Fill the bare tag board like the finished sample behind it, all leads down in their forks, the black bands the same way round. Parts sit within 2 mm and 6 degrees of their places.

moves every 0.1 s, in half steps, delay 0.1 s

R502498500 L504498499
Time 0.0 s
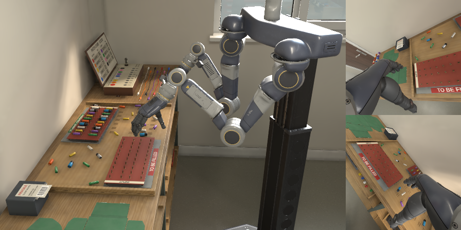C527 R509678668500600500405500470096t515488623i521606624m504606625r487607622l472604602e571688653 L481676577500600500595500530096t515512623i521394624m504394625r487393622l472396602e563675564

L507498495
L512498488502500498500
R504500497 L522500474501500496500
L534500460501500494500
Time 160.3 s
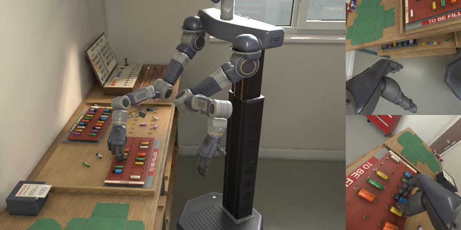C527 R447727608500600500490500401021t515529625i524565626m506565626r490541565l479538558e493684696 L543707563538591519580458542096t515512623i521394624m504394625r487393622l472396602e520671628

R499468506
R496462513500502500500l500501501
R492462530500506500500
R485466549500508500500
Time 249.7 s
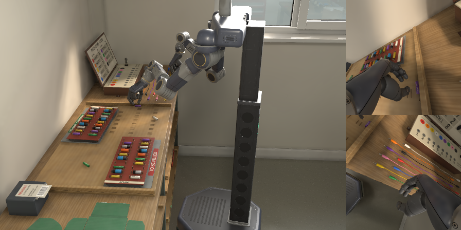C527 R518707815541591489412542523020t515530624i524564625m506564625r490540566l479539559e572697787 L452727754497600499596503529023t515472624i524434626m506434625r490460566l479461560e498679685

Lt500515500
hold
hold
hold
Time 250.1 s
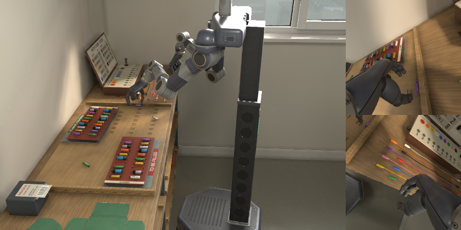C527 R518707815541591489412542523020t515530624i524564625m506564625r490540566l479539559e572697787 L452727754497600499596503529058t515490625i524417626m506416626r490460566l479461560e498679685

hold
L499502496
L499508496
L499514496500502500500
L502518498
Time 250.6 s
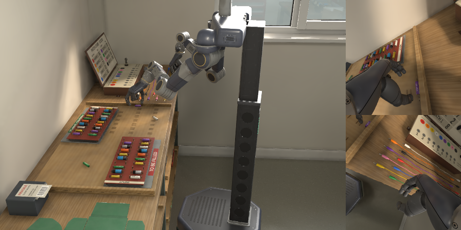C527 R518707815541591489412542523020t515530624i524564625m506564625r490540566l479539559e572697787 L452728754497600499596503529059t515490624i524417626m506416626r490460566l479461560e498680685

L502514498
L502506498
hold
hold
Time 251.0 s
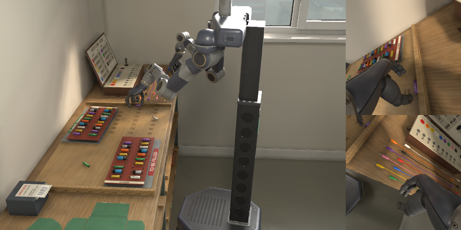C527 R518707815541591489412542523020t515530624i524564625m506564625r490540566l479539559e572697787 L452731754497600499596503528059t515490624i524416626m506416626r490460566l479461560e499680685

L502506498
L502514498
L502512498
L502508498
L503504504
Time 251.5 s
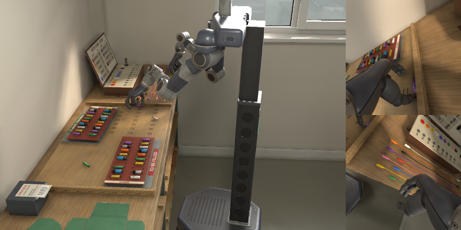C527 R518707815541591489412542523020t515530624i524564625m506564625r490540566l479539559e572697787 L452733754497600499596503528059t515490624i524416626m506416626r490460566l479461560e499681685

L504500510
L506498513
L506498511
hold
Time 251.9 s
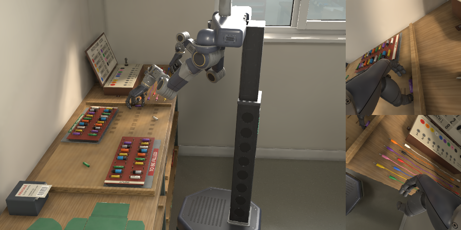C527 R518707815541591489412542523020t515530624i524564625m506564625r490540566l479539559e572697787 L452734756497600499596503528059t515490624i524416626m506416626r490460566l479461560e499680687

hold
L501498496t502501500
L501498492
L501490492t503501500
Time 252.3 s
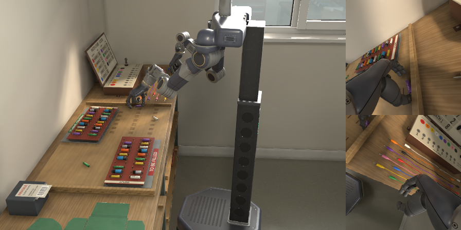C527 R518707814541591489412542523020t515530624i524564625m506564625r490540566l479539559e572697786 L452734757497600499596503528058t514490624i524416626m506416626r490460566l479461560e500679688

L501482496t501501500
L502474498e490492500
L502472498t499500500e488490498
L500480498
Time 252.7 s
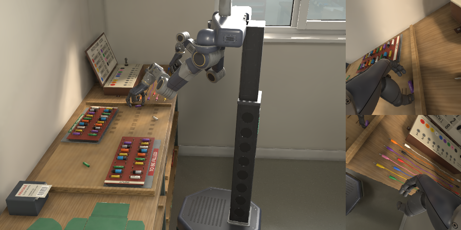C527 R518707815541591489412542523020t515530624i524564625m506564625r490540566l479539559e572697787 L452730756497600499596503528059t516491624i524416626m506416626r490460566l479461560e499679687

hold
L502498498
hold
Lt500496500i500504500m500504500
Lt500488500i500512500m500512500
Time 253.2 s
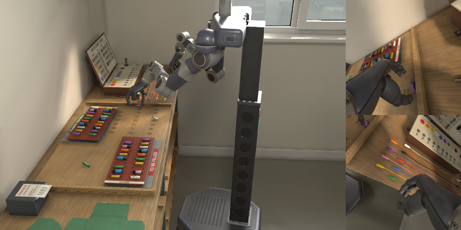C527 R518707815541591489412542523020t515530624i524564625m506564625r490540566l479539559e572697787 L452728756497600499596503528059t515491624i524416626m506416626r490460566l479461560e498678687

Lt500488500m500512500
Lt500489500i500510500m500511500
Lt500497500
Lt500497500
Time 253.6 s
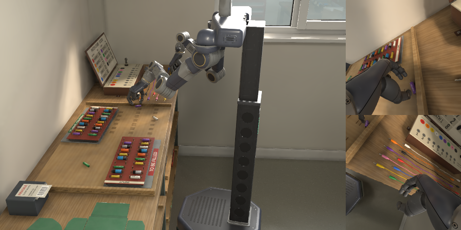C527 R518707815541591489412542523020t515530624i524564625m506564625r490540566l479539559e572697787 L452728756497600499596503528034t515478625i524429626m506429626r490460566l479461560e498678687

Lt500499499i500502499m500502499
Lt500494499i500504499m500503499r500500499l500499499
Lt500498500i500501500m501500500r500501500l500499500
L498498498i500499500m500499500
L492498501500504502500r500500501
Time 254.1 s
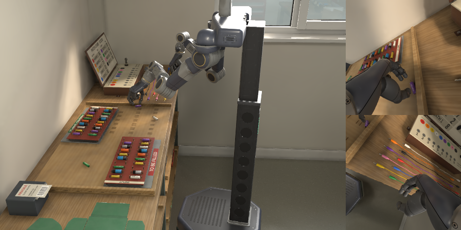C527 R518707815541591489412542523020t515530624i524564625m506564625r490540566l479539559e572697787 L452728756497600499596503528026t515474624i524433625m506433625r490460566l479461559e498678687

L483498505500508502500t500501500i500499500m500499500l500501500
L472498504500512500500
L471498507502514500500
L473498506502512500500
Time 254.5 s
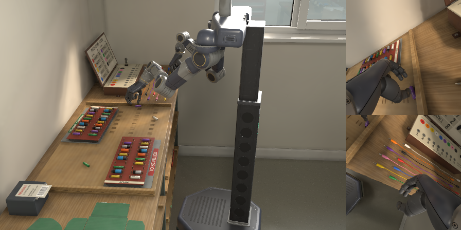C527 R518707815541591489412542523020t515530624i524564625m506564625r490540566l479539559e572697787 L448728757496600499597504523029t515475624i524431625m506431625r490460566l478461560e496677687

L479498505500510500500
L488498502
L496510499
L500518498
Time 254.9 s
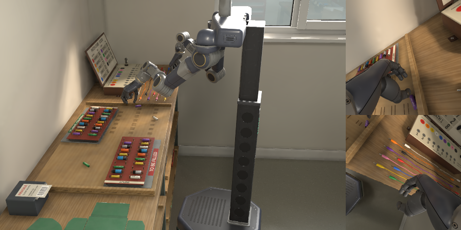C527 R518707815541591489412542523020t515530624i524564625m506564625r490540566l479539559e572697787 L443728759497600500599503516029t515476624i524431625m506431625r490460567l478461560e495676687

L502514498
hold
hold
hold
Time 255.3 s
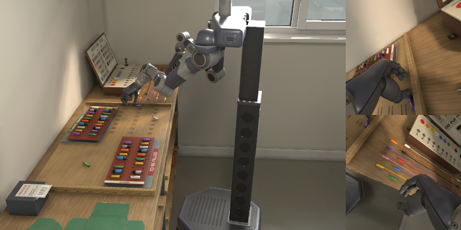C527 R518707815541591489412542523020t515530624i524564625m506564625r490540566l479539559e572697787 L443731759497600500599503516029t515476624i524431625m506431625r490460567l478461560e496676688

L502506498
L502512498500502500500
L502512498
L501510496
L504504487
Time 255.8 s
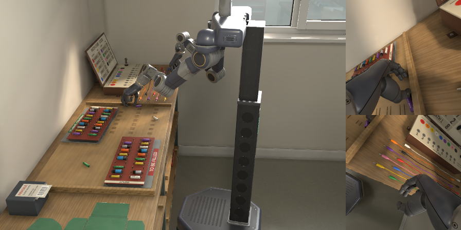C527 R518707815541591489412542523020t515530624i524564625m506564625r490540566l479539559e572697787 L443733759497600500599503515029t515476624i524431625m506431625r490460567l478461560e496676688

L505500479
L502498475
L502498475
L507498479
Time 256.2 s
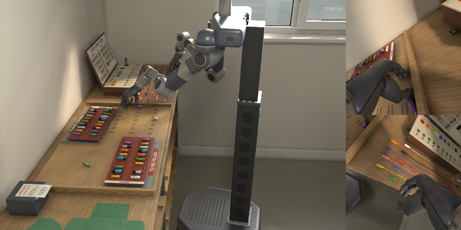C527 R518707815541591489412542523020t515530624i524564625m506564625r490540566l479539559e572697787 L444734756497600500599503515029t515476624i524431625m506431625r490460567l478461560e496679684

L509498480
L511500482
L511500482
L514500484
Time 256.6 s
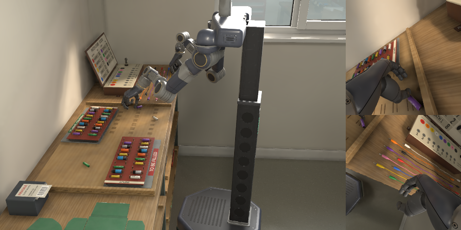C527 R518707815541591489412542523020t515530624i524564625m506564625r490540566l479539559e572697787 L445734752497600500599503515029t515475624i524431625m506431625r490460567l478461560e497681680

L514498484
L514498486
L514498486
hold
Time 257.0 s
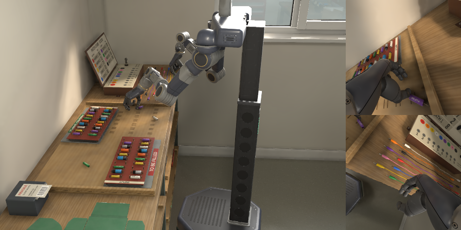C527 R518707815541591489412542523020t515530624i524564625m506564625r490540566l479539559e572697787 L447734749497600500599503515029t515475624i524431625m506431625r490460567l478461560e498684677

hold
hold
L502500498
Lt499498500i500504500m500504500
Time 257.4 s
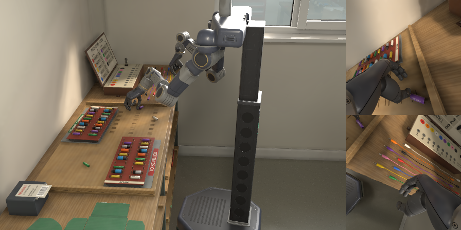C527 R518707815541591489412542523020t515530624i524564625m506564625r490540566l479539559e572697787 L449734748497600500599503515028t515475624i524431625m506431625r490460567l478461560e499685676

L502494498t499496500
L502488498i500504500m500504500
L502474498t500499500i500501500m500501500r500500499
L502462498t501495499i500503499m500503499r500500498l501499498e488490498
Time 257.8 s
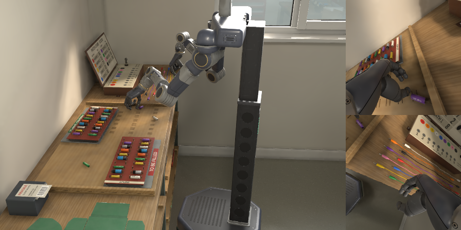C527 R518707815541591489412542523020t515530624i524564625m506564625r490540566l479539559e572697787 L449733748497600500599503515022t515472624i524435625m506435625r490460567l478461560e498684676

L504452497502504500500t501500500i500501500m500501500r500500499l501500500e485488496
L506446497500510500500t501496499i500502499m500502499r500500499l500500499
L510450498500518500500t500494499i500503500m500503500r500500497l500500497
L514458502500526500500t500501500i500499500m500500501r500500501l500500501
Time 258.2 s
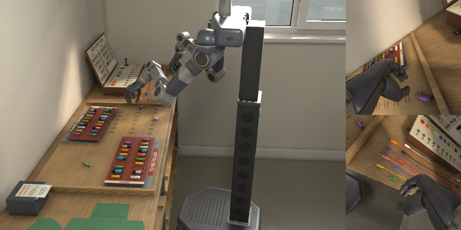C527 R518707815541591489412542523020t515530624i524564625m506564625r490540566l479539559e572696786 L449722748497600500599503510017t516469623i524437625m506437624r490460565l479461559e496683674

L519472503500532498500t500498500i500501500m500501500r500499500l501500500
L523484505500534498500t500505502i500498501m500498501r500500502l500500502
L525496504500534498500r500500501l500500501
L525508504500534498500
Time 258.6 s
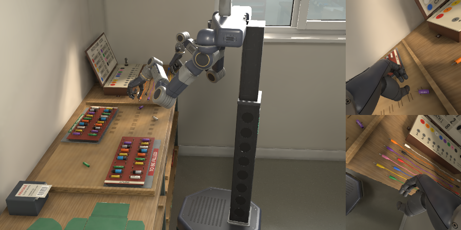C527 R518707815541591489412542523020t515530624i524564625m506564625r490540566l479539559e572697786 L453717749498600501599502489015t515468624i524437625m506438625r490459565l479461558e496684670

L525522506502534498500t500501500m500499500
L525532506502534500500e508514472
L521538503500532500500
L516536501500528498500
